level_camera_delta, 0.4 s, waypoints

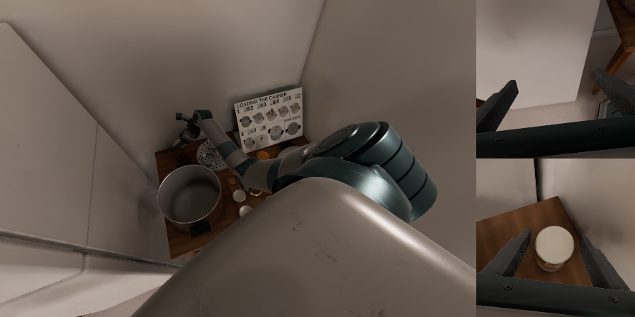R -321 739 609, -64 76 10, 17 1 99, 81. L -450 715 -146, -24 75 62, 94 0 35, 128. Base. Head -44 56. Camera 1635, 0 83 56, 100 0 0

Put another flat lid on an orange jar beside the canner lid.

R549422461500504497500 L500500500 B500500500
